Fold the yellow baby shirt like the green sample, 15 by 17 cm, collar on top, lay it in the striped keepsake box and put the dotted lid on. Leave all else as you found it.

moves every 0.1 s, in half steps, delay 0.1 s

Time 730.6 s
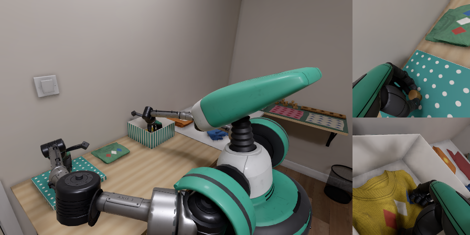C523 R466651523500600500531500595062t515508624i521585626m504585625r488586621l472588609e537593463 L383645419500600500546501411015t515468624i522438625m503439625r488444622l472443609e445586332

R500504500
R500502500
R500498500i500500499r500500501
R500492500
R500486500t501499500
R500480502
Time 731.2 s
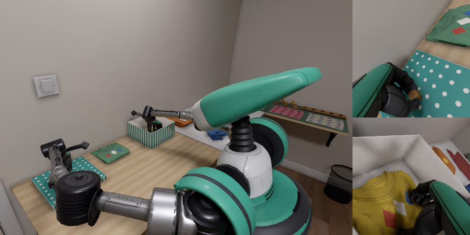C523 R466651523500600500531500595062t515508624i522585625m505585625r488586622l472588609e537592463 L383645419500600500546501411015t515468624i522438625m503439625r488444622l472443609e445586332

R500476502m499500501
R500474500m499500500
R500472500i499500501
R502470500t500501500
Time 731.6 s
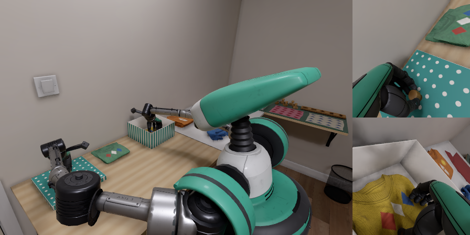C523 R466647523500600500531500595063t516507624i522585625m504586626r488586622l472588609e537590464 L383645419500600500546501411015t515468624i522438625m503439625r488444622l472443609e445586332

R502468500498500500500t499501500
R500468500
R498470500 L502496498
R500470500 L502494498
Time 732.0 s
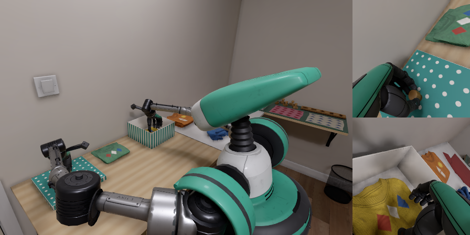C523 R466640523500600500531500595063t515508624i521585626m504585625r488586622l472588609e537588464 L383645419500600500546501411015t515468624i522438625m503439625r488444622l472443609e445586332

R504468499502498500500 L502492498
R505464497502496502500 L502488500
R507460495502494502500 L502484500
R509456494503492505500 L504482501
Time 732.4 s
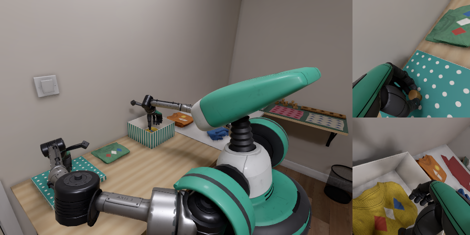C523 R466634523500600500530500595062t515508624i521585626m504585625r488586622l472588609e539585465 L383644419500600500546500411015t515468624i522438625m503439625r488444622l472443609e445585331

R510454492505488505500 L504482499t500480493i498513496m501509496
R512454490505486505500e546470528 L504480499t501477492i498514495
R514458488505486505500e544474526 L502478498500500498500t502475490i499515494m501510495
R514462488505486505500 L502478498t502473489i500516494m501511495
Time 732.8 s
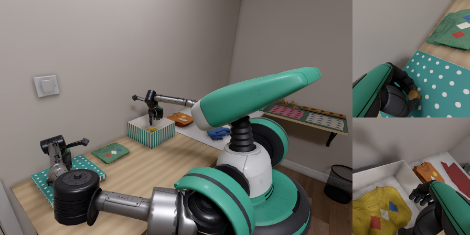C523 R468624521496600504522497597062t515508624i521585626m504585625r488586622l472588609e547580471 L384641419500600500546500411015t515468624i520438626m503439625r488444622l472443609e445584331

R514470488503484505500 L504480501
R514478488503484505500 L504482501
R515484486503484505500 L504480501
R513488484504484503500 L504480501
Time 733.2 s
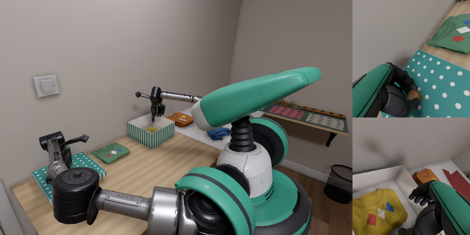C523 R470619519493600506513495599062t515508624i521585626m504585625r488586622l472588609e556577475 L384637419501600500546500411014t515468624i522439625m504439625r488444622l472443609e445582331

R516492480504482503500 L506480501
R518494477504478501500 L508480503
R521494473504476501500 L509476506
R521494471506474501500 L511474508
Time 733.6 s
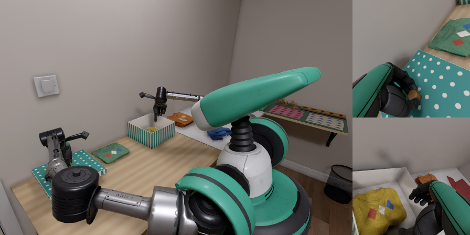C523 R473616516490599508501492600062t515508624i521585626m504585625r488586622l472588609e565577479 L385634419501600501546500411014t515468624i522439625m504438625r488444622l472443609e445581330

R522494467506474501500 L511474508
R524494466506472501500e551498511 L511474508t503474490i498516494
R525494464506472499500e552496507 L513474508e502482502
R525496462506470499500e550502507 L513474508
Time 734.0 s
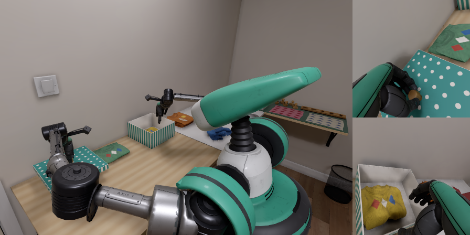C523 R477615509487599510480487597062t515508624i521585626m504585625r488586622l472588609e575577481 L387628421501600501546500411014t515468624i522439625m504438625r488444622l472443609e446579330

R525492460506470499500e548502504 L512468510
R527496460506470499500e552502503 L515476509498500500500
R525494460506468499500e546506502 L514474513
R525496460506468499500e547506500 L512474512
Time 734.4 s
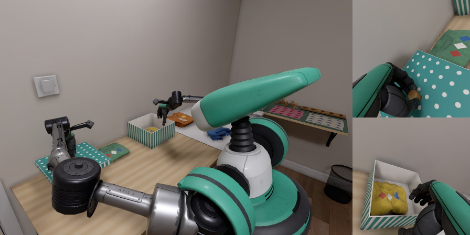C523 R482614500485598512459483590062t515508624i521585626m504585625r488586622l472588609e585577482 L390623423501600500546500411014t515468624i521439625m504439625r488444622l472443609e446575331

R525500460507470497500 L512476510
R523490461508470499500 L512468510
R525498460506470499500 L515476509
R523498461506472499500 L514476511
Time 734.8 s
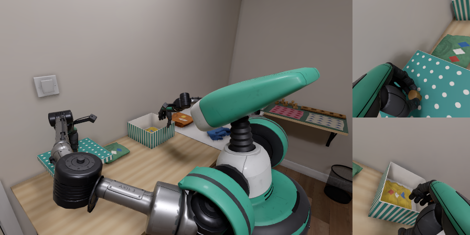C523 R487613492484598514440479577062t515508624i521585626m504585625r488586622l472588609e595579482 L392618425501600500546499411014t515468624i521439625m504439625r488444622l472443609e447573332

R521498463506474499500 L512476512
R520496465507474497500 L512478510
R520496469505476497500 L513480508
R519498471504478499500 L511482508
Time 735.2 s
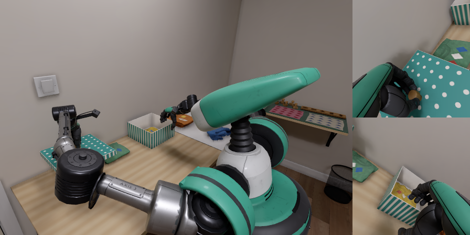C523 R491613485482597515428476565062t515508624i521585626m504585625r488586622l472588609e603581480 L394614427501600500546499411014t515468624i521439625m504439625r488444622l472443609e447571333

R517498473504480501500 L509482508
R514498476504482499500 L509484508
R511498482502486498500 L507486505
R509498485502490498500 L506490503
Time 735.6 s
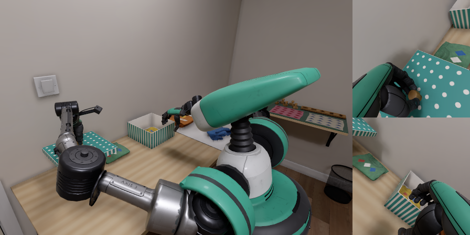C523 R495613479480597516417475550062t515508624i521585626m504585625r488586622l472588609e608582479 L397610429501600500546500411014t515468624i521439625m504439625r488444622l472443609e448570334

R506498489502492500500 L504494503
R503498492 L504496503
R503500496 L502496500
hold
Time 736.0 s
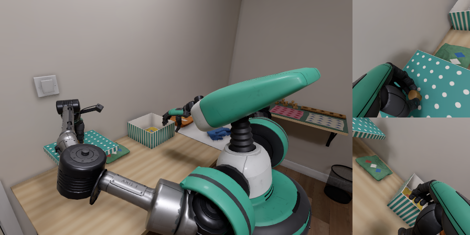C523 R496612477480597516415474545062t515508624i521585626m504585625r488586622l472588609e610582479 L397609430501600500546500411014t515468624i521439625m504439625r488444622l472443609e448569335

hold
hold
B500498500
B500492500
B500482500
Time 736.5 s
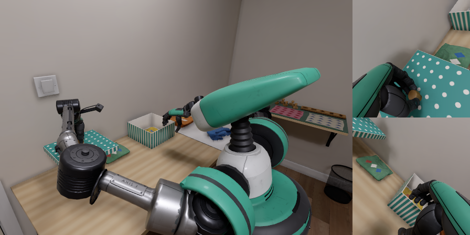C523 R496612476480597516415474545062t515508624i521585626m504585625r488586622l472588609e610583479 L397609430501600500546500411014t515468624i521439625m504439625r488444622l472443609e448569335

B500472500
B500462500
B500455500
B500448501
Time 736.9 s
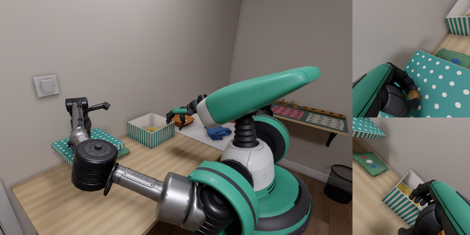C523 R502612484480597516415474545062t515508624i521585626m504585625r488586622l472588609e617582487 L404609438501600500546500411014t515468624i521439625m504439625r488444622l472443609e455569343

B500443501
B500438501
B500435500
B500434500
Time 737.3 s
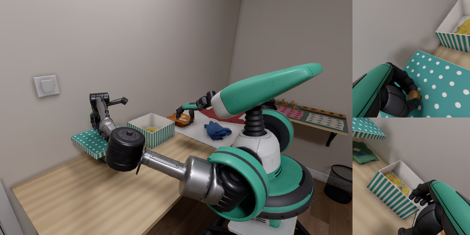C523 R514612500480597516414474545062t515508624i521585626m504585625r488586622l472588609e631583505 L416609453501600500546500411014t515468624i521439625m504439625r488444622l472443609e469569361

B500434500
B500436501
B500439501
B500444501
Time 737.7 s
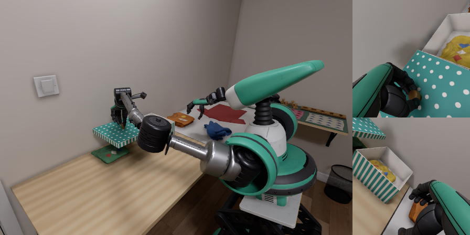C523 R534613525479597516414474545062t515508624i521585626m504585625r488586622l472588609e647583527 L435609478501600500546499411014t515468624i521439625m504439625r488444622l472443609e486569383

B500449500
B500456500
B500465500
R499498496 B500474500
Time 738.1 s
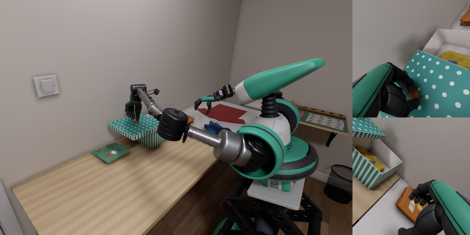C523 R545613540479597516414474545062t515508624i521585626m504585625r488586622l472588609e661583544 L447609493500600500546499411014t515468624i521439625m504439625r488444622l472443609e499569400

B500484500
B500493500
hold
hold
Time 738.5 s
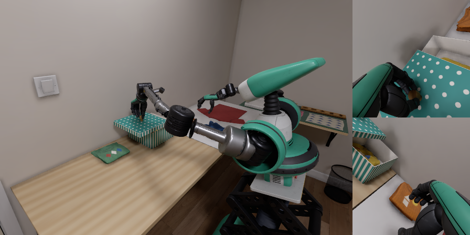C523 R552613548479597516414474545062t515508624i521585626m504585625r488586622l472588609e665583550 L453609501500600499546499411014t515468624i521439625m504439625r488444622l472443609e504569406

hold
hold
hold
hold
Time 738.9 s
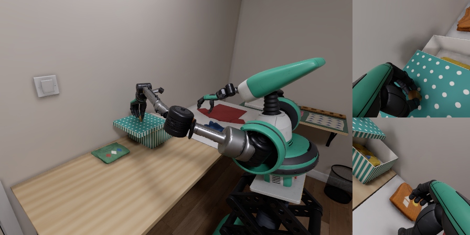C523 R551613547480597516414474545062t515508624i521585626m504585625r488586622l472588609e665583550 L453609500501600500546499411014t515468624i521439625m504439625r488444622l472443609e504569406

hold
L503498507
L507498516
L513500529
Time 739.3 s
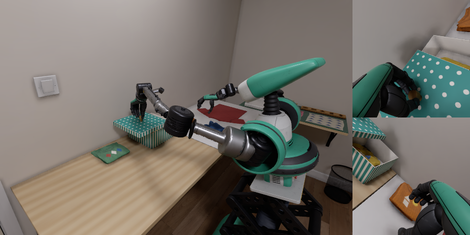C523 R551612547480597516414474545062t515508624i521585626m504585625r488586622l472588609e665583550 L453609501501600500546500411014t515468624i521439625m504439625r488444622l472443609e504569406

L515502539
L520502548502500500500
L519502552
L521502554502498500500
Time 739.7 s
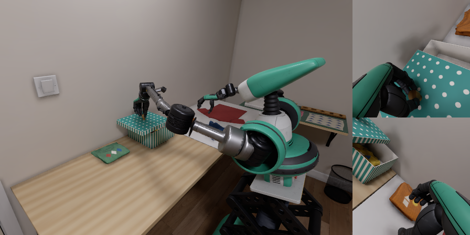C523 R551613547480597516414474545062t515508624i521585626m504585625r488586622l472588609e665583550 L456610508501600500546500411014t515468624i521439625m504439625r488444622l472443609e505570412

L521502554502498500500
L520504548
L515504539
L513504531
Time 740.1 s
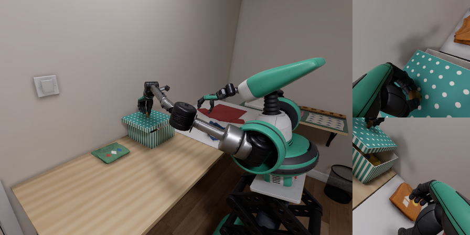C523 R551613547480597516414474545062t515508624i521585626m504585625r488586622l472588609e665582550 L460611519501600501547500412014t515468624i521439625m504439625r488444622l472443609e508571422

L512506526502500500500
L510508524e510502522
L508510522t504474490e511502520
L507508519e511504518
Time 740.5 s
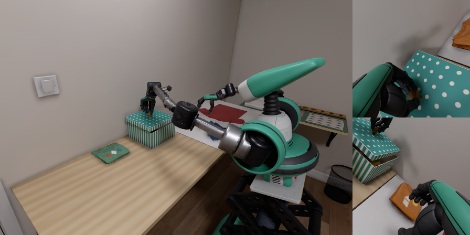C523 R551613547480597516414474545062t515508624i521585626m504585625r488586622l472588609e665583550 L463613525501600502547501412014t515468624i521439625m504439625r488444622l472443609e511572428

L507510516e507506516
L506506513
L503504507502498500500
L502500502
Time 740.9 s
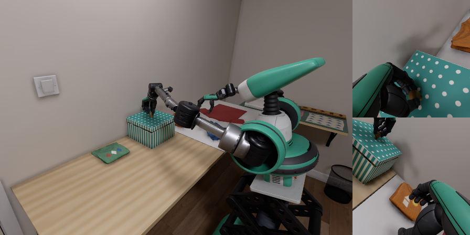C523 R551612547479597516414474545062t515508624i521585626m504585625r488586622l472588609e665582550 L464615529501600502547501412014t516468624i521439625m504439625r488444622l472443609e513573432

hold
hold
L500498500
L500500500498502500500
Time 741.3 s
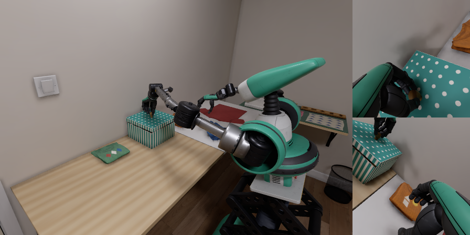C523 R551613547480597516414474545062t515508624i521585626m504585625r488586622l472588609e665583550 L464615529501600503547502412014t516468624i521439625m504439625r488444622l472443609e513573431

L502502500498504500500
L502504500
L500502500500504502500
L500502500500504502500
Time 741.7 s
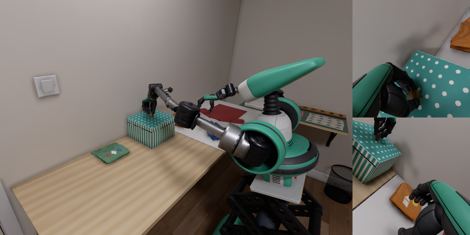C523 R551613547480597516414474545062t515508624i521585626m504585625r488586622l472588609e665583550 L464616530501600502546501411014t516468624i521439625m504439625r488444622l472443609e513574432

L500500500
hold
hold
hold
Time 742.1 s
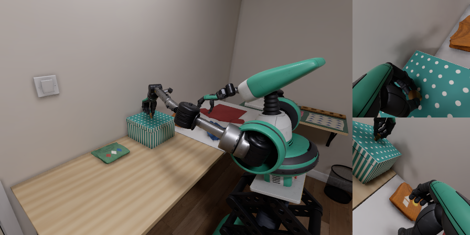C523 R551613547479597516414474545062t515508624i521585626m504585625r488586622l472588609e665583550 L464616530500600501544501410014t516468624i521439625m504439625r488444622l472443609e513574433

hold
L502500498500502498500
Lt502474490
L500502498
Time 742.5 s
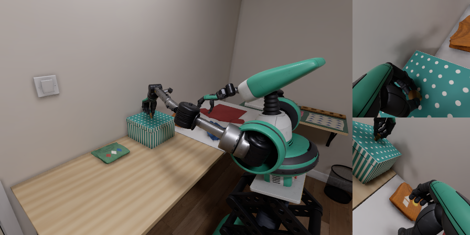C523 R551613547479597516414474545062t515508624i521585626m504585625r488586622l472588609e665583550 L464616530501600501544501410014t516468624i521439625m504439625r488444622l472443609e513575433

L500502500
L502504500
L502502500
L500502498
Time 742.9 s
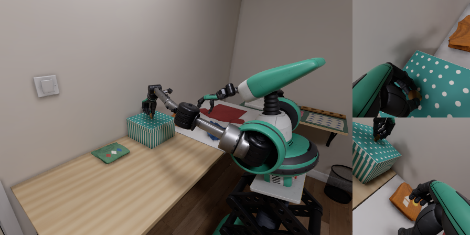C523 R551613547479597516414474545062t515508624i521585626m504585625r488586622l472588609e665583550 L464617530501600502543501410014t515468624i521439625m504439625r488444622l472443609e513575433

L500504498
L500508498
L500508500
L500506500
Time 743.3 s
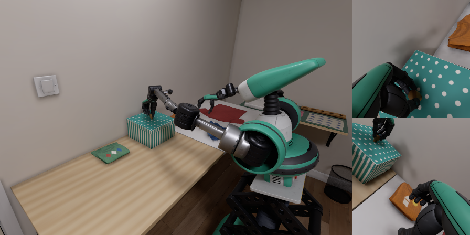C523 R551612547479597516414474545062t515508624i521585626m504585625r488586622l472588609e665583550 L464619529501600502543501410014t516468624i521439625m504439625r488444622l472443609e513576432

L502506500
L502506498
L500506498
L500506500
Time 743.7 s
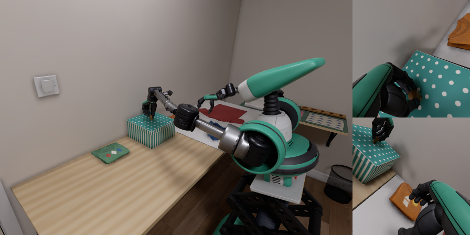C523 R551613547479597516414474545062t515508624i521585626m504585625r488586622l472588609e665583550 L464620530501600502544501410014t516468624i521439625m504439625r488444622l472443609e512576432

L500506500
L502506500
L500504498
L500502498
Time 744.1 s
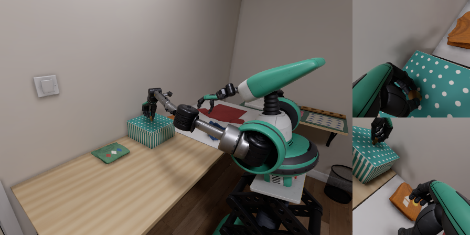C523 R551613547479597516414474545062t515508624i521585626m504585625r488586622l472588609e665583550 L464622530501600502544501410014t515468624i521439625m504439625r488444622l472443609e512577432

L500502500
hold
L502504500
Lt501474490
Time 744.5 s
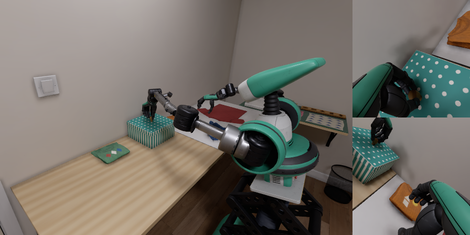C523 R551612547479597516414474545062t515508624i521585626m504585625r488586622l472588609e665582550 L464623530501600502544501410014t515468624i521439625m504439625r488444622l472443609e512577432

L500506500
L500498500
hold
hold
hold
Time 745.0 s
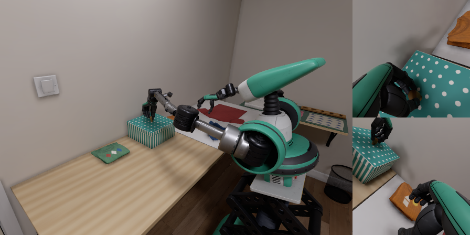C523 R551613547480597516414474545062t515508624i521585626m504585625r488586622l472588609e665583550 L464623530501600502544501410014t515468624i521439625m503439625r488444622l472443609e512578432

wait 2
L500502500
L500506500
L500508498
L500510498
L500512500
L500514500
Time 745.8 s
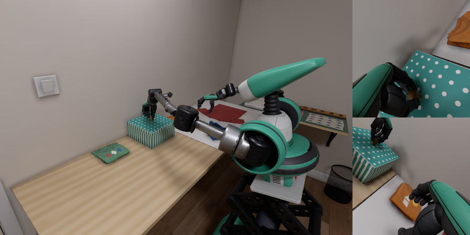C523 R551612547479597516414474545062t515508624i521585626m504585625r488586622l472588609e665582550 L464623530501600502544501410014t515468624i521439625m503439625r488444622l472443609e512578432

hold
hold
hold
hold
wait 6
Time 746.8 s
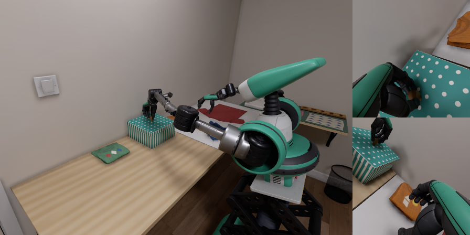C523 R552612547479597516414474545062t515508624i521585626m504585625r488586622l472588609e665583550 L465623530501600502544502410014t515468624i521439625m503439625r488444622l472443609e512578432

hold
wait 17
L498500502500500500500
hold
hold
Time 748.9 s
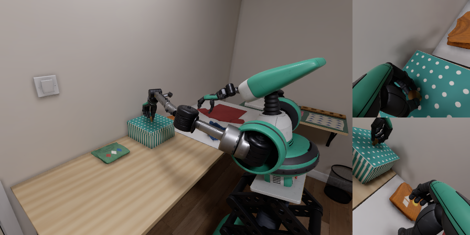C523 R551612547479597516414474545062t515508624i521585626m504585625r488586622l472588609e665583550 L464623530501600502544502410014t515468624i521439625m503439625r488444622l472443609e512578432

L500502498
hold
L500498500
hold
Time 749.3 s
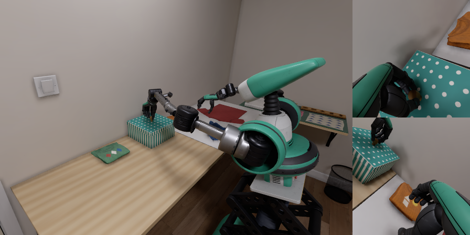C523 R551612547479597516414474545062t515508624i521585626m504585625r488586622l472588609e665583550 L464623530501600502544502410014t515468624i521439625m503439625r488444622l472443609e512578432

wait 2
L500500500t500479492i499513495m501509496
Lt500492498i499505499m501503499
Lt500501500i500499500m500499500
Lt500501500i500499500m500499500r500498500l500498500
Lt500501500i500498500m500498500r500497500l500497500
Lt500502500i500498500m500498500r500496500l500497500
Lt500505500i500495500m500495500r500494500l500494500
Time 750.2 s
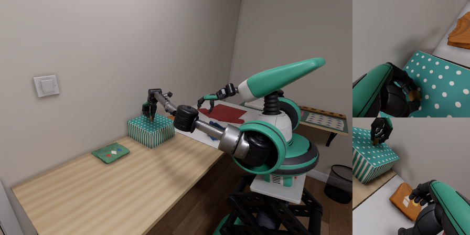C523 R551612547479597516414474545062t515508624i521585626m504585625r488586622l472588609e665582550 L464623530501600502544502410019t515471624i521437626m504437625r488443622l472441609e512578432

Lt500511500i500490500m500490500r500487500l501488500
Lt500513500i500487500m500487500r500483500l499485501
Lt500509500r500486500l500487500
Ll500491500
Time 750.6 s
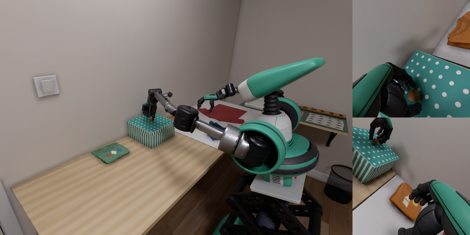C523 R551612547479597516414474545062t515508624i521585626m504585625r488586622l472588609e665583550 L464623530501600502544502410038t515480625i521427626m504427625r488430622l472429610e512578432

Ll501495499
hold
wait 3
L500502498
L501502496498500500500
